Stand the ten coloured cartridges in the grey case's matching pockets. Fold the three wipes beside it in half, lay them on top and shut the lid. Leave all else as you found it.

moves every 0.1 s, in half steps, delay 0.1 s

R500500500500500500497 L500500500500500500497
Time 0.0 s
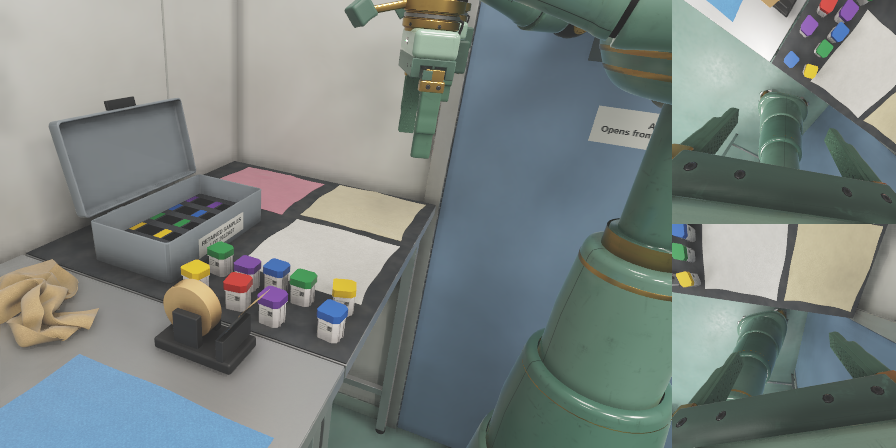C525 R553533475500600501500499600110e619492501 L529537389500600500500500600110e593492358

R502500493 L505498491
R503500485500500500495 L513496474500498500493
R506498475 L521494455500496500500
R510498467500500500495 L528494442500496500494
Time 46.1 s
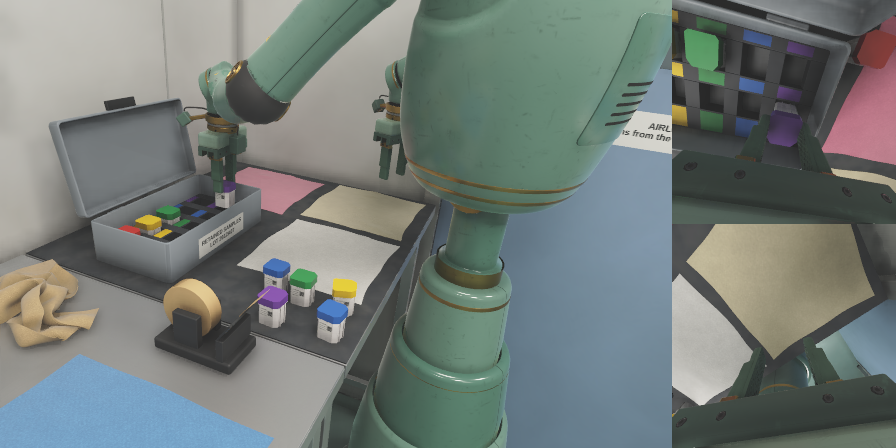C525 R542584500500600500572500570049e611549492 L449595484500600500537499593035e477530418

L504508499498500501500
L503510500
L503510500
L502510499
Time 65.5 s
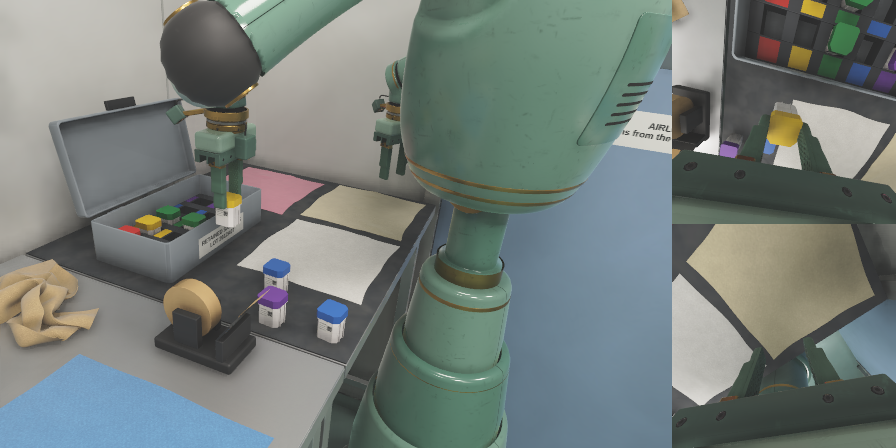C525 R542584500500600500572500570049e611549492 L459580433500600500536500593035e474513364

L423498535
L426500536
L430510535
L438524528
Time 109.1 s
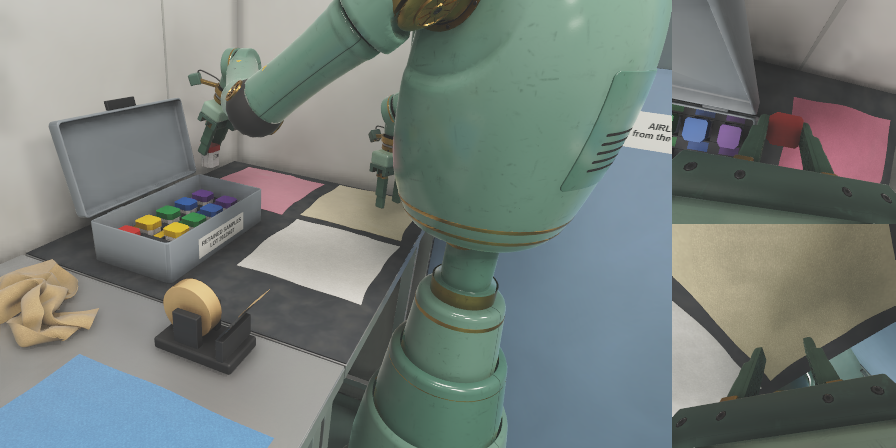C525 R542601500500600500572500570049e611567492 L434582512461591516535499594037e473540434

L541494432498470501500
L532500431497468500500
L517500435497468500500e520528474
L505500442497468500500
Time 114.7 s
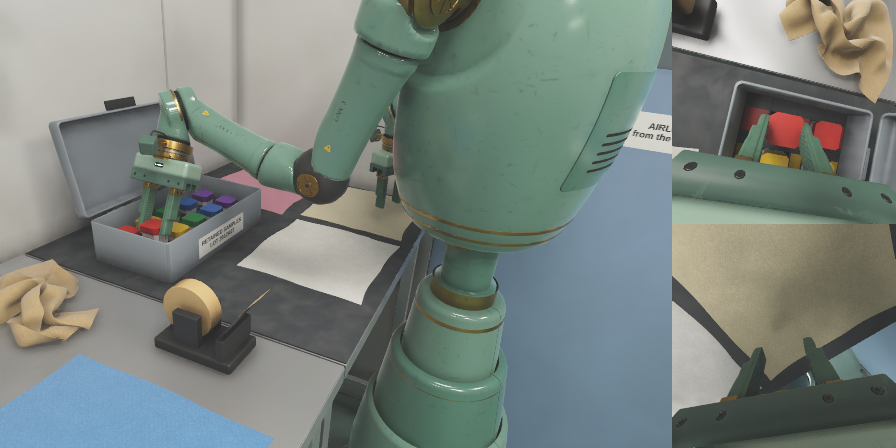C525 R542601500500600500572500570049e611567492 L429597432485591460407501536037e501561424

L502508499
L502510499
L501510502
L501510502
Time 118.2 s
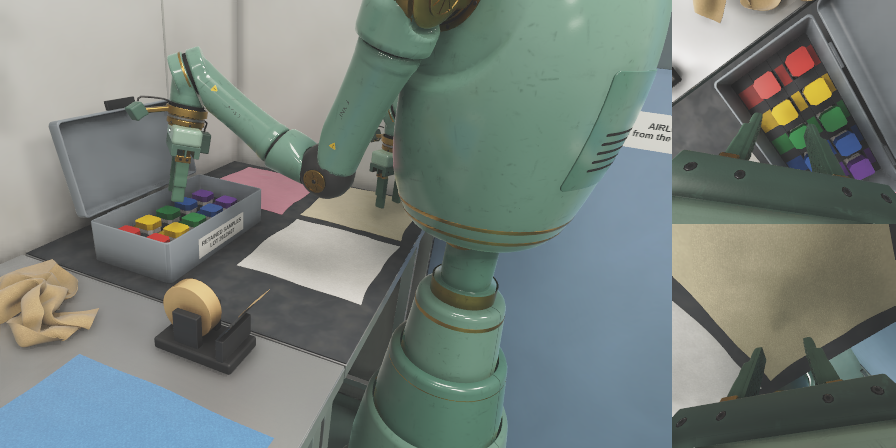C525 R542601500500600500572500570049e611567492 L435585447486598487466508594054e504560428

L516500530508552484500e507488535
L520500532508554484500e510488538
R501500502 L523500533507554487500e511488537
R503500500500498500503 L525500534505554491500
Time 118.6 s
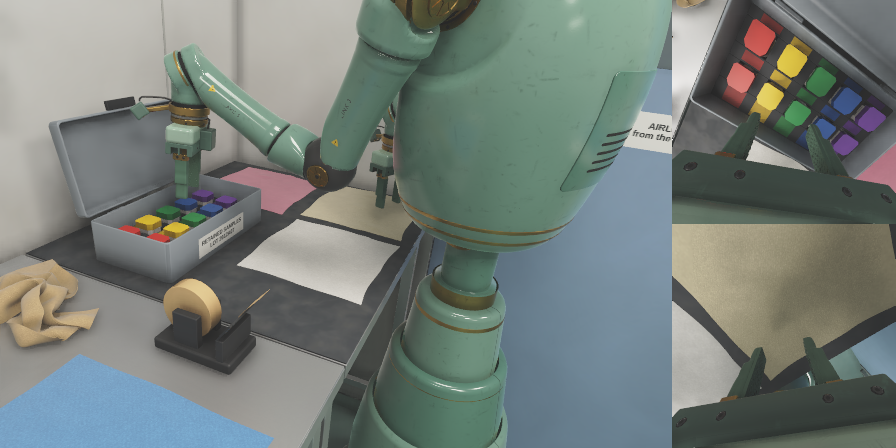C525 R542601500500600500572500570049e611567492 L438585453494600496502504600059e505559434

R504502502500496500500 L527500540502556496500
R505502503500494500503 L531500542499556498500
R505502503500494500500 L534502542500556500500
R505502503500494500500 L534502542500556500500
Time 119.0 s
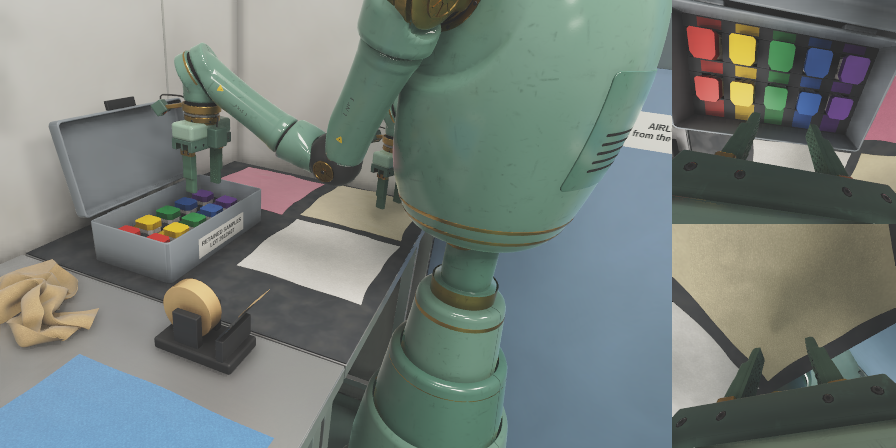C525 R542602501500600500570500572053e612567493 L445585462499600500548501588059e507558437

R505502503500496500500 L532502541500558500500
R504502505500496500500 L532502541500558500500
R504502505500494500500 L534502542502556499500
R505502503500494500503 L532500544502556499500
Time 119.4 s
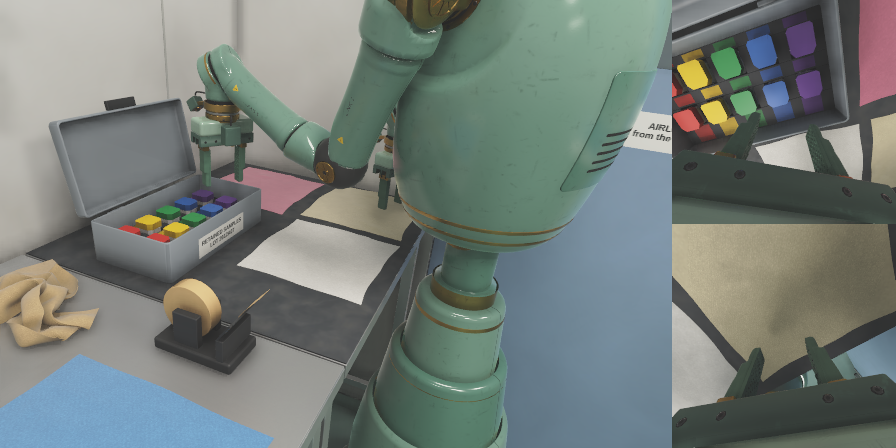C525 R543602502500600500567500574053e613567495 L452586471499600500581501559059e509559436

R505500503500494500500 L534500542500556500500
R505502503500494500500 L532500541500556500500
R505502503500496500500 L532502541500556500500
R505502503500496500503 L532502541500556500500
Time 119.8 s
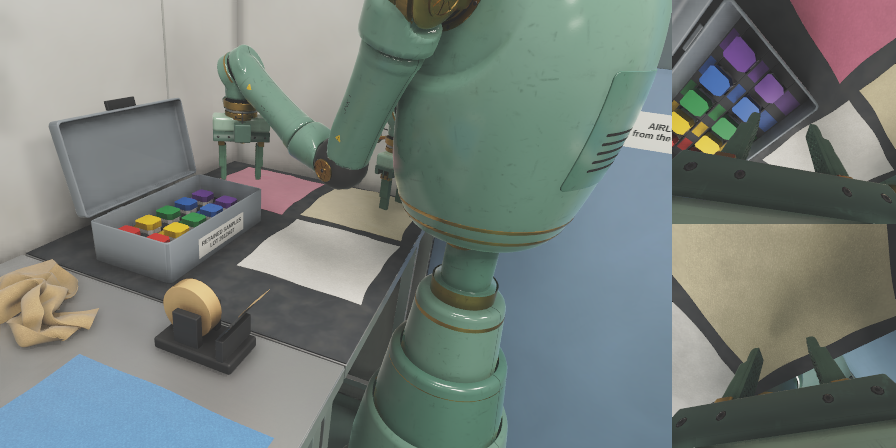C525 R544603502500600500564500577056e614567497 L459586481499600500598501519059e509559436

R504502502500494500500 L534502540502558499500
R504502502500494500500 L535504541502558499500
R505502503500494500500 L538506541500556500500
R507502505500494500500 L544508542500556500500
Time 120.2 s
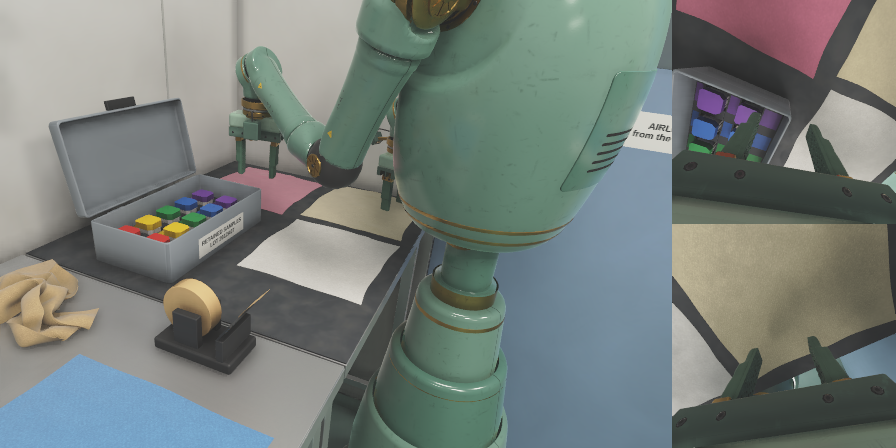C525 R545603503500600500561500580059e615567498 L466587490499600500597501476059e506558435

R508502507500494500500 L548510544500556500500
R507504505500492500500 L553512547502556499500
R507504505500492500500 L554514546502556499500
R508502507500492500500 L555516543502556499500
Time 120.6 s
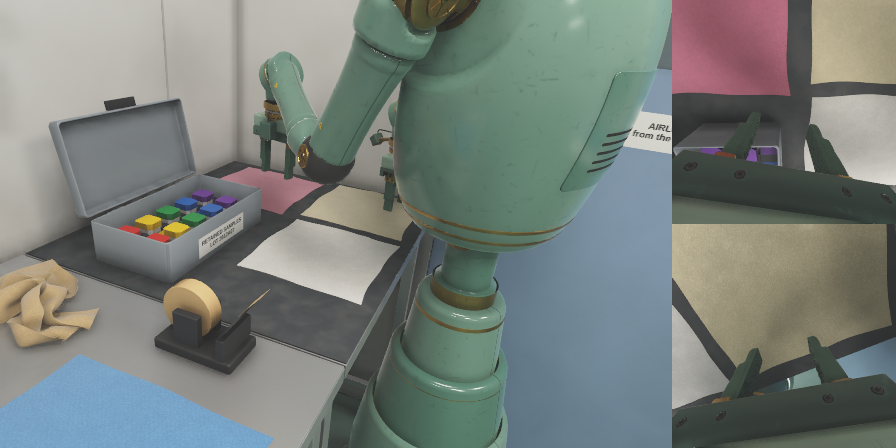C525 R547604504500600500556500583059e617566500 L477589500499600499578500437059e503557436

R508502507500492500500 L556516542502556499500
R507504505500492500500 L556514545502558499500
R507504505500492500500 L556516545500558500500
R508502507500492500500 L556516545500556500500
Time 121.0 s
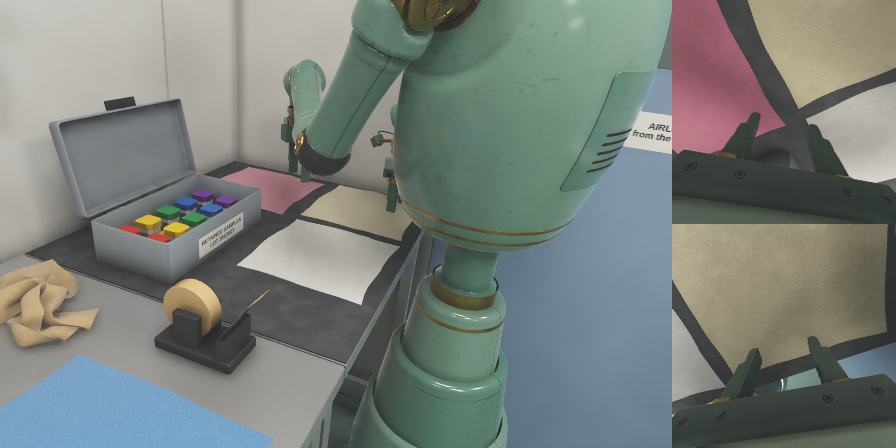C525 R548605505500600500551500586059e619566503 L489593510499600500544500410059e501554440

R507502505500492500500 L557514547502556499500
R507502505500492500500 L556514545502556499500
R507502505500492500500 L552518543502556499500
R507504505498492501500 L549522540502556499500
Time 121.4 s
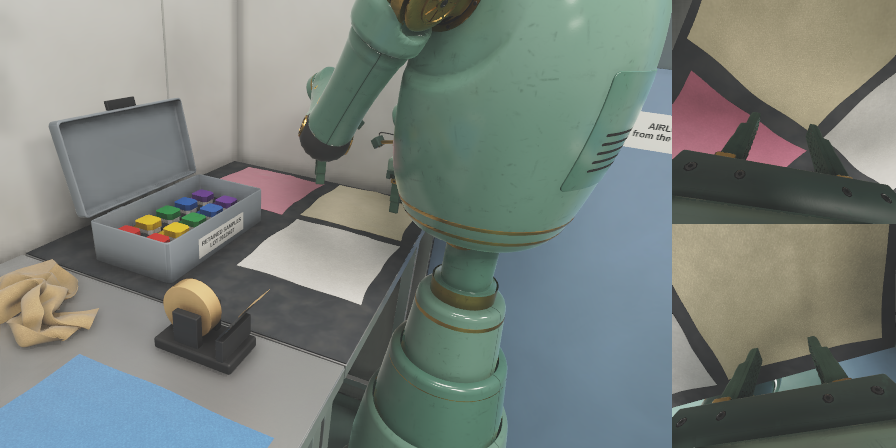C525 R550606507500600500546499589059e620565505 L501597519499600499502499400059e502550448

R508504507500492500500 L538530531502546499500
R509502505500494500500 L525538521503536500500
R505502503500496500500 L514536512503524500500
R507504505 L507530505502514499500
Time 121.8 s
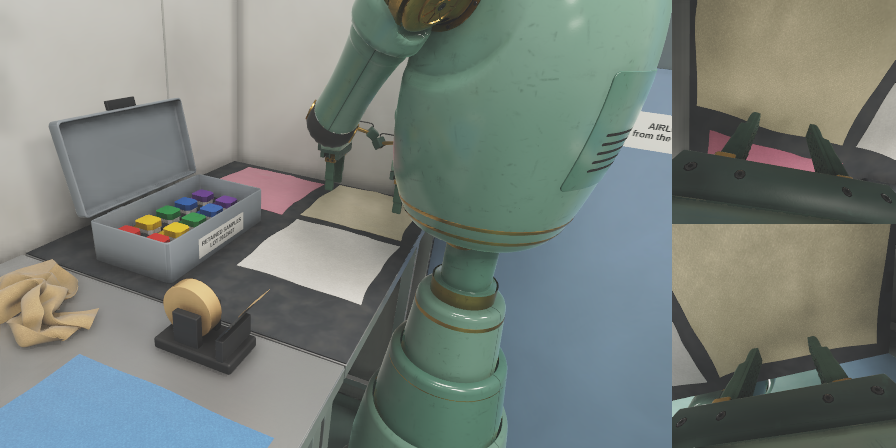C525 R551606508500600500540500591059e622564507 L509604526499600499467499406059e505546454

R507502505500498500500 L504516505502508499500
hold
hold
hold
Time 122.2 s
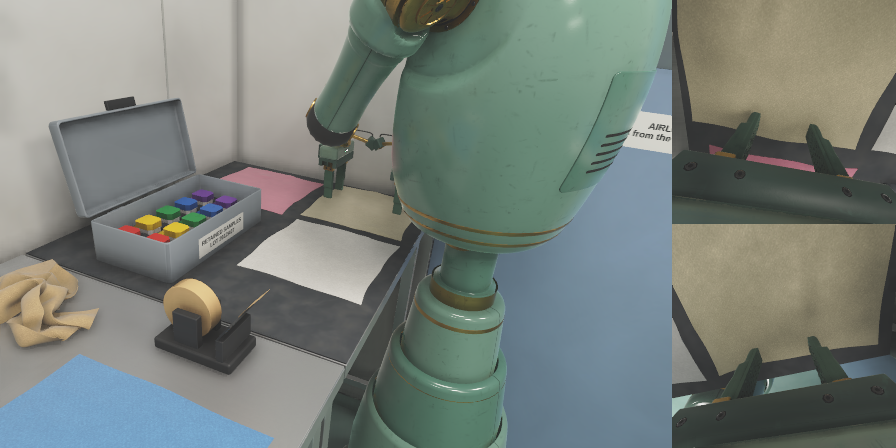C525 R551607507500600500539500592059e623564507 L509608526500600500460500408059e505545455

R506502508
hold
L505500503
L508500507
hold
L505500506
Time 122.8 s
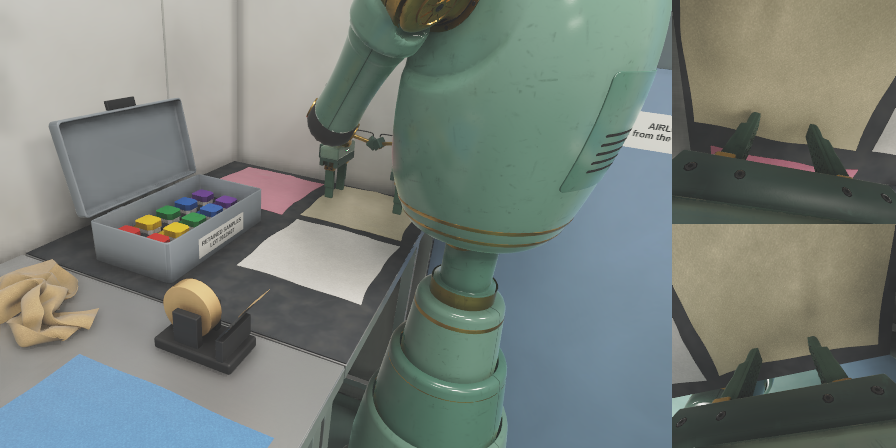C525 R551607507500600500539500592059e623564507 L510608527500600500460500408059e505545455

hold
hold
hold
Re501504482
Re498510456
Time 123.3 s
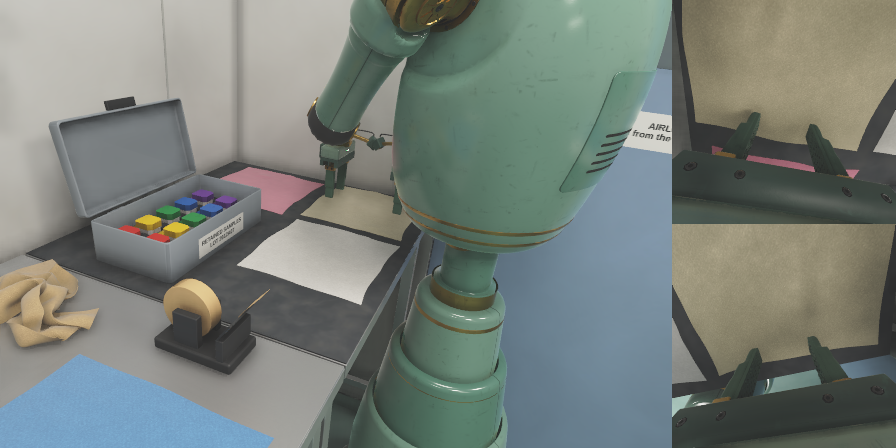C525 R551607507500600500539500592059e623564507 L510608527500600500460500408059e505545456

Re493512439
Re492508455
hold
hold
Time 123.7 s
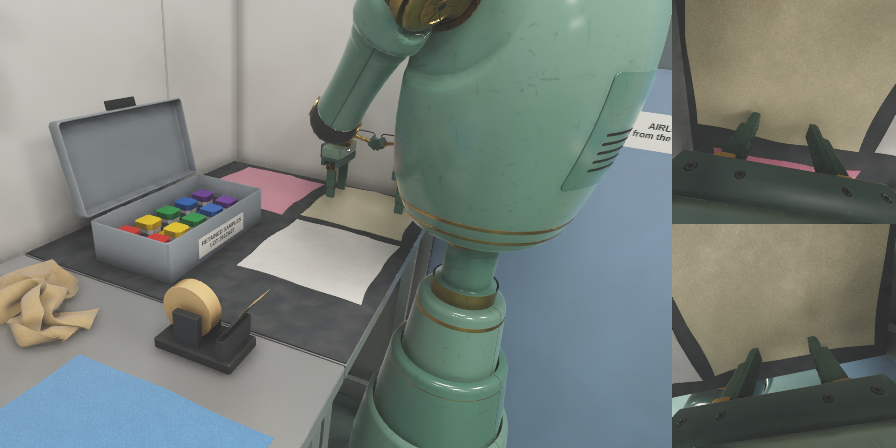C525 R552607509500600500539500592059e622566498 L510608527500600500460500408059e506545456

hold
hold
hold
R499502498 L499502498
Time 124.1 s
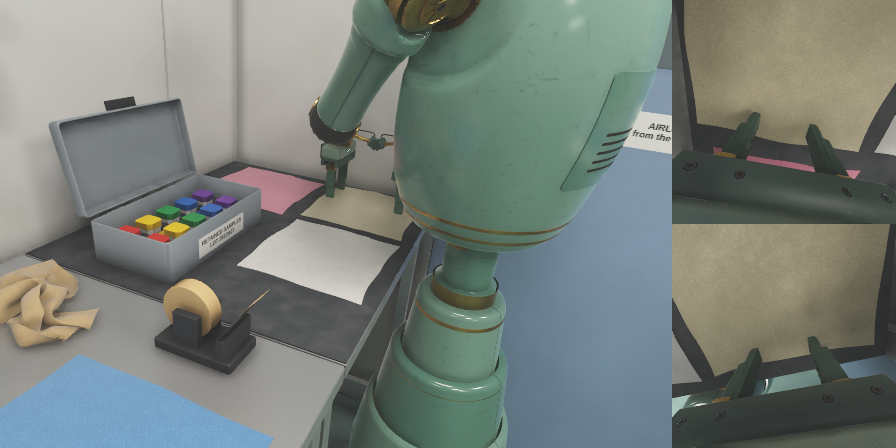C525 R552607509500600500539500592059e622566497 L510608527500600500460500408059e505545456

R500506500 L500506500
R501510502 L500510500
R500510500 L502510499
R502510499 L500510500
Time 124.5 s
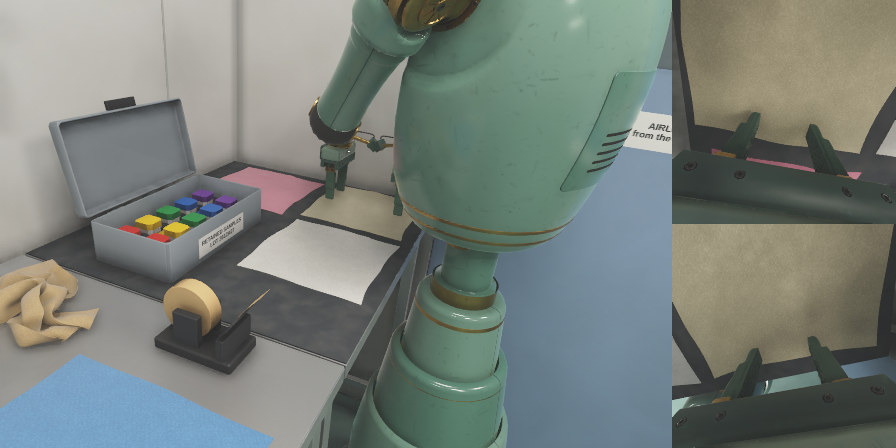C525 R552608509500600500539500592059e622566498 L510610527500600500460500408059e506545456

R502512499 L500512500
R501512502 L500510500
R501510502 L502510499
R500510500 L500510500
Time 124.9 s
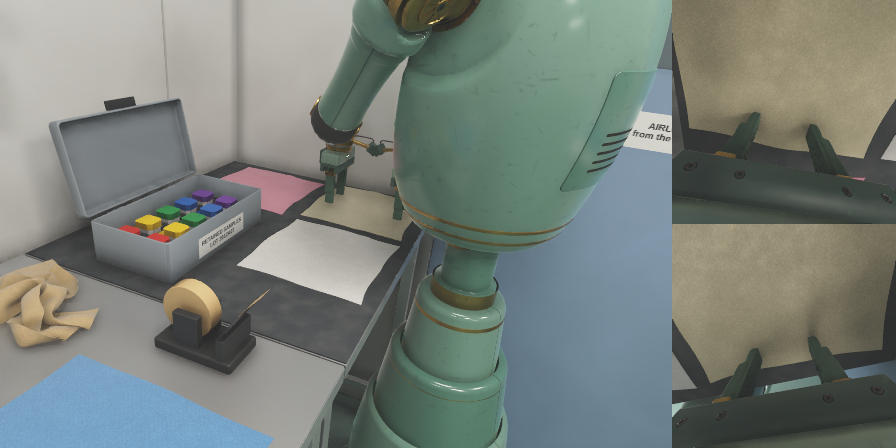C525 R552611509500600500539500592059e623566499 L510612527500600500460500408059e506545456

R500508500 L500508500
R500504500 L500504500
hold
hold
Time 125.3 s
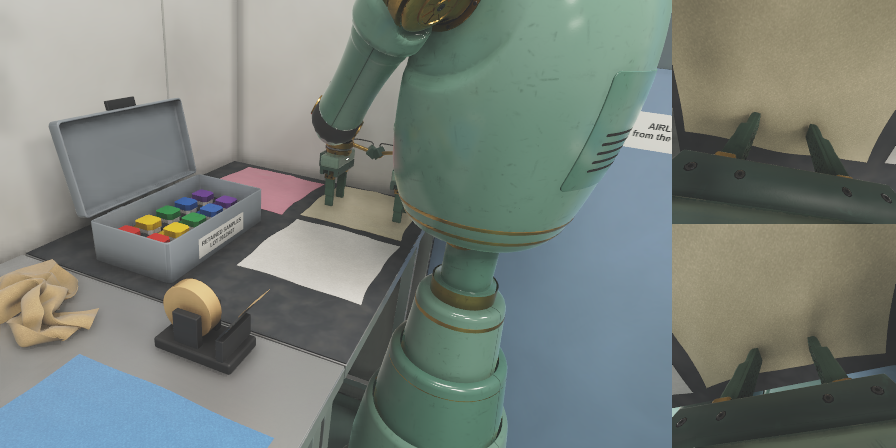C525 R552613509500600500539500592059e623566500 L510614527500600500460500408059e507545457

hold
hold
L500500497
L498500494
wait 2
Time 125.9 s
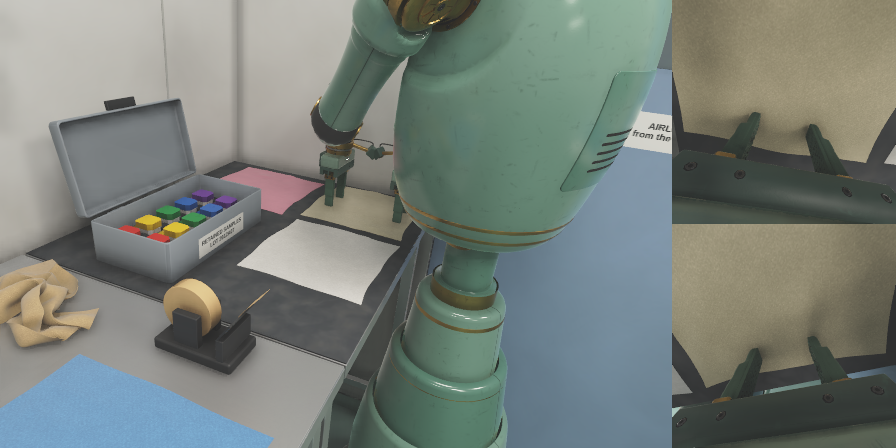C525 R552613509500600500539500592059e623566500 L510614527500600500460500408059e506545456

hold
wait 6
R500502500 L499502498
R500504500 L499504498
R502504499
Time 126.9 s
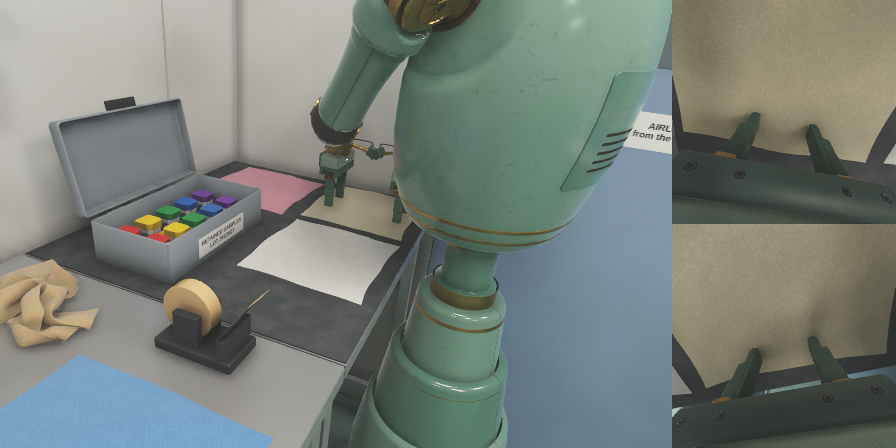C525 R552613509500600500539500592059e623566500 L510614527500600500460500408059e506545456

R500504497
R499506498 L499506498
hold
R502504499
hold
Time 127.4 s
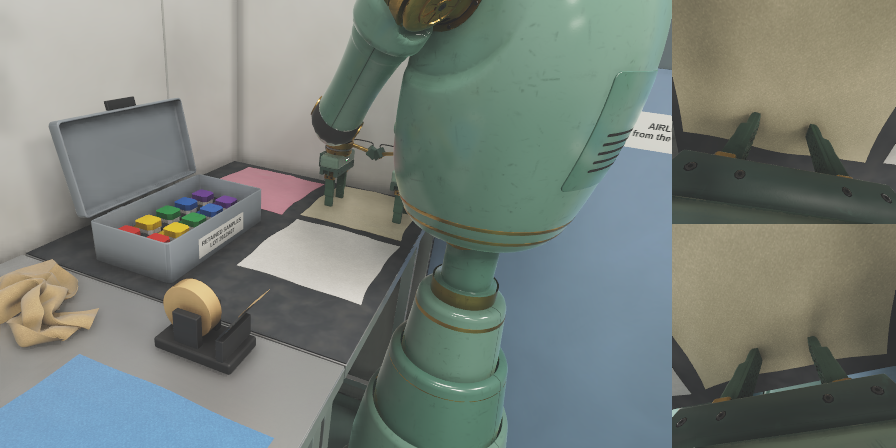C525 R552613509500600500539500592059e623566500 L510614527500600500460500408059e506545456

L499504498
hold
hold
R499504498500500500493 L499504498500500500493
L499506498
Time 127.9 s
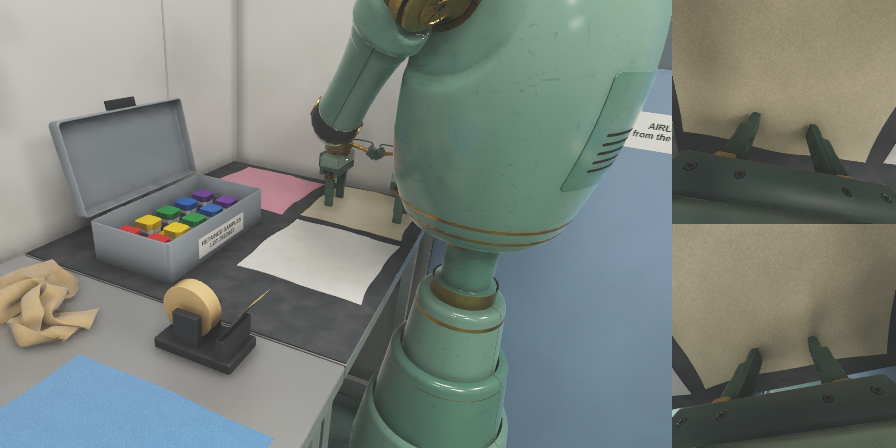C525 R552613509500600500539500592057e623566500 L510614527500600500460500408059e506545456

hold
hold
R500504500500500500494 L500504500500500500494
hold
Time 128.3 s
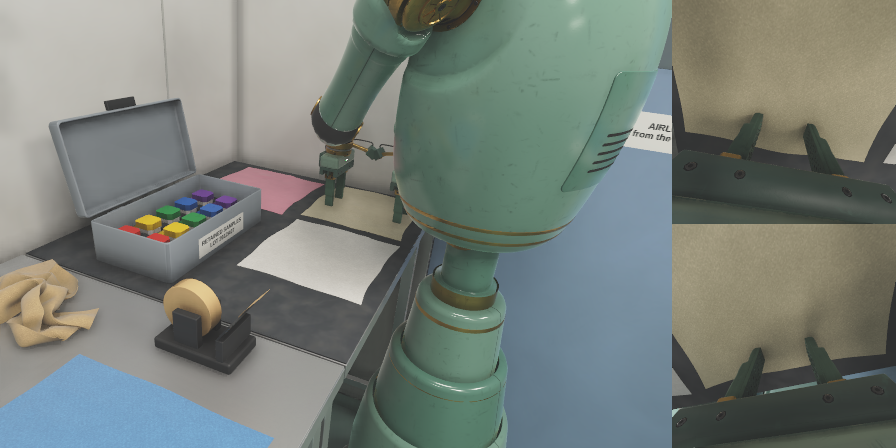C525 R552613509500600501539500592047e623566500 L510614527500600500460500408047e506545456

hold
hold
R500504500500500500493 L499506498500500500493
hold
L500504500
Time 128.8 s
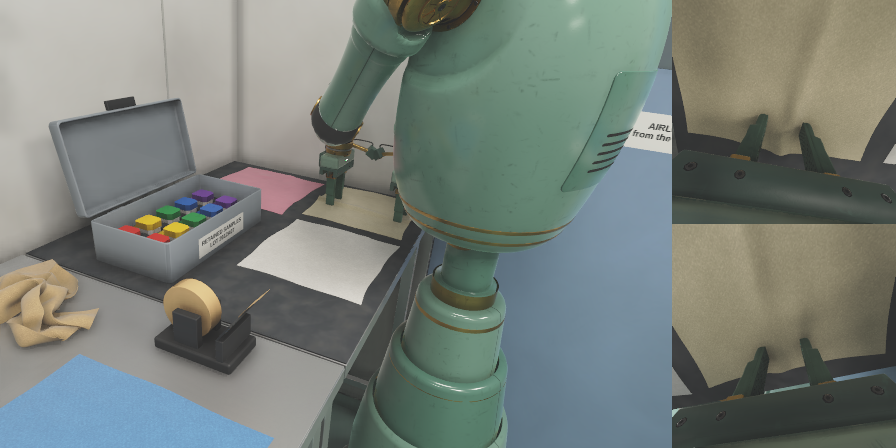C525 R552613509500600501539499592041e623566500 L510614527500600500460500408041e506545456

hold
R500506500500500500494 L500504500500500500493
L499506498
R503504500
hold
R500504500499500498493 L500504500500500500494
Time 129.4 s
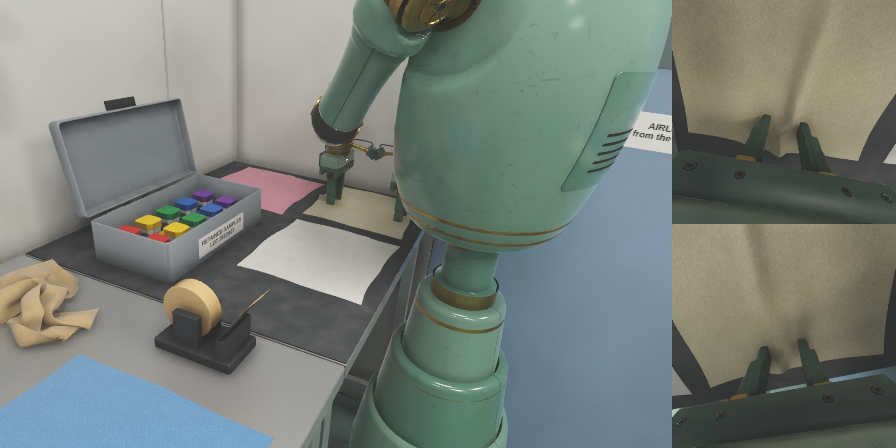C525 R552613509500600501539500592035e623566500 L510614527500600500460500408034e506545456

hold
hold
hold
R500506500500500500494 L500506500500500500493
hold
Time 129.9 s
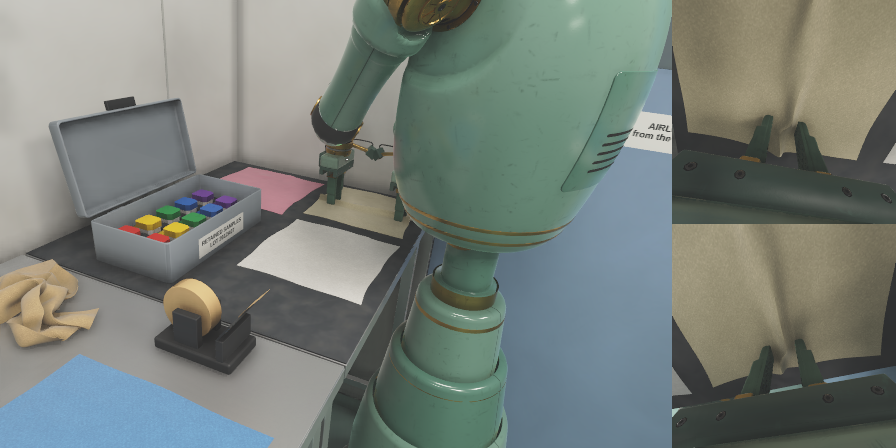C525 R552613509500600500539500592028e623566500 L510614527500600500460500408029e506545456

R500504500 L500504500
hold
R502504499500500500493 L499504498500500500494
hold
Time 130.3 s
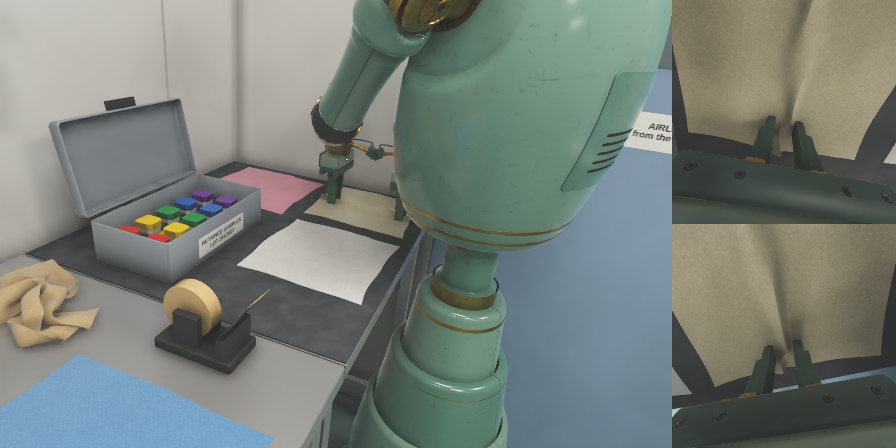C525 R552613509500600500539500592023e623566500 L510614527500600500460500408023e506545456

L500506500
hold
R501506502500500500494 L499504498500500500493
hold
hold
